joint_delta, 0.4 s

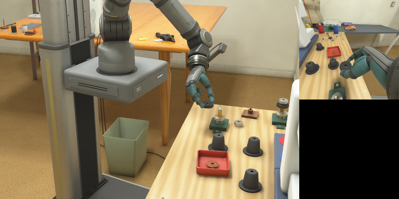R joints 52 34 55 127 81 -70 12, 465 -149 99, 61 -22 -77, -34 -94 0, 20, tips 13 15 104, 13 60 105, 5 37 56. Torso joints 488. Base. Camera 842 -1147 544, -45 80 -38, 87 49 0

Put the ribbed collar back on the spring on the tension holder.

R420537510496477471512485t500505499i500495499m500500500
